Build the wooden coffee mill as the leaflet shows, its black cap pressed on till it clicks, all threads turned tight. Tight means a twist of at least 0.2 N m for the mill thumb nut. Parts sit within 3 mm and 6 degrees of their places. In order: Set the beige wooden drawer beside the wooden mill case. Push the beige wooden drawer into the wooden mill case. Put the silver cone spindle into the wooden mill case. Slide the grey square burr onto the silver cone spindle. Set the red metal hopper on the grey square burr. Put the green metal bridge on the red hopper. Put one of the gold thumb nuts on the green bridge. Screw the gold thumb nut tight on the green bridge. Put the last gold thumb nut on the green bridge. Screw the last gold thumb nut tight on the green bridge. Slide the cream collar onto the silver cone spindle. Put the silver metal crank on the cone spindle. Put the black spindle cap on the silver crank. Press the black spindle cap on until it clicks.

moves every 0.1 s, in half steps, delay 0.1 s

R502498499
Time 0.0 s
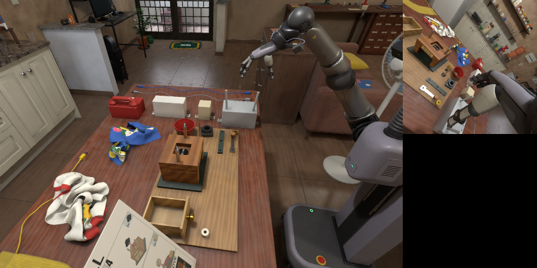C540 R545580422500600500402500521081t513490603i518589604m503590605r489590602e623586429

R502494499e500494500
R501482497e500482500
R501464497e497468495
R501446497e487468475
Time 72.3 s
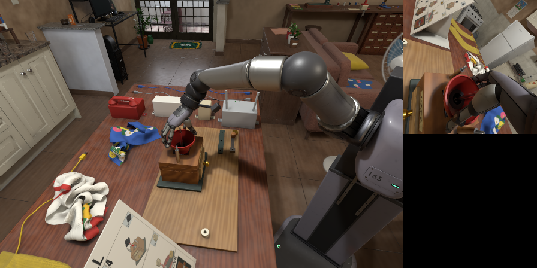C540 R480617382503600497416501447081t513484601i518592603m503592604r490588602e551548355

Rt499491494i500513490m500508495r500509495
Rt498494496i500514489m500505497r500508495
Rt500498498i500503496
Rt501502501i500496503
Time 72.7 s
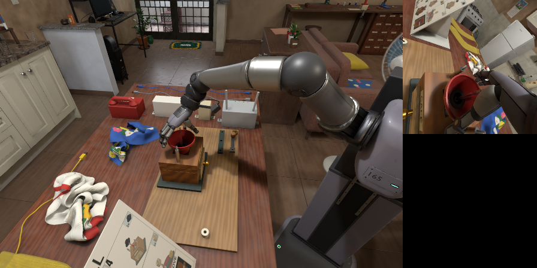C540 R480617382503600497415501447081t511477597i518605594m503599600r490598597e551548355

Rr500501499
hold
R502488499
R504470498
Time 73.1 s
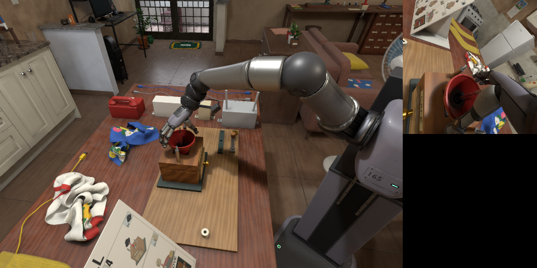C540 R480617382503600497415501447081t513479598i518600598m503600600r490600596e551548355

R504450500
R504434500e514488497
R503430501e512488498
R502438499e511490499
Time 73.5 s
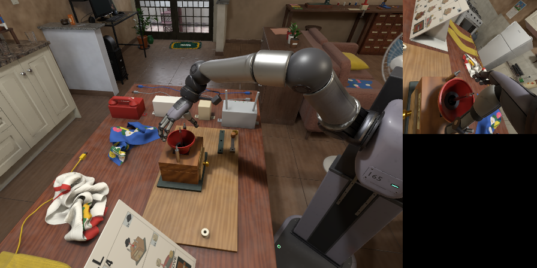C540 R480608382503600497415501447081t513479598i518599599m503600600r490600596e553546355

R502456499
R502476499
hold
hold
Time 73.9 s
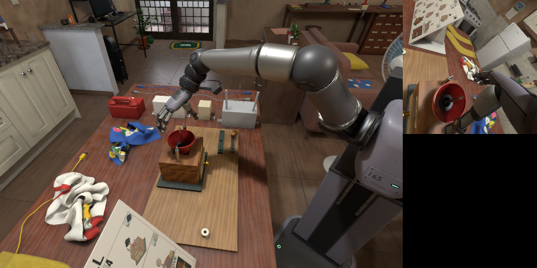C540 R480602382503600497415501447081t513479598i518599599m503600600r490600596e555544354

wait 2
Rt500501501i499498501m500494501r500499501
Rt500504503i497495503m500473500r499485503
Rt501507504i496492504m501446483r500448494
Rt500509504i496492504m502447466r502438470
